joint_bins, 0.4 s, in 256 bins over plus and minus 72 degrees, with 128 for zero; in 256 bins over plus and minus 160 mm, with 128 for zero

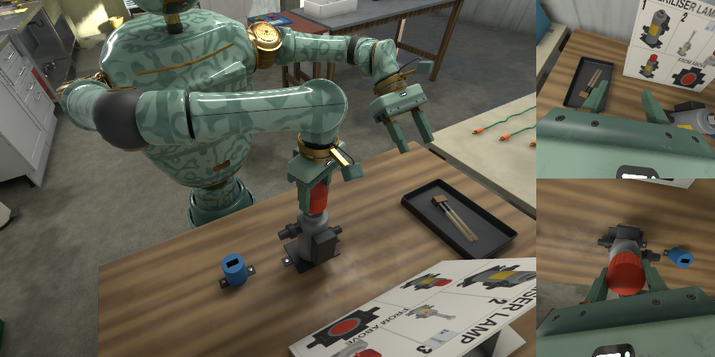R joints 115 -4 -103 65 -103 103 -156, 525 54 211, 0 -1 -100, 17 -99 1, 54. L joints 66 68 -46 121 77 -78 -118, 569 312 249, 76 -13 -64, -18 -98 -1, 60. Torso joints 285. Base. Camera 798 -211 637, -62 36 -70, 57 82 -8

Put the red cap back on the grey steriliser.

124 128 127 129 127 124 131 103 129 128 128 127 129 127 128 139 128 128 128 128
